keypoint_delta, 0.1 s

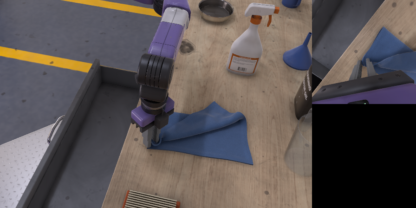R 29 793 599, 0 100 0, 76 0 65, 17. Camera 972, 4 73 68, 100 -6 0

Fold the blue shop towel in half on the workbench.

R500500500487500489513500511
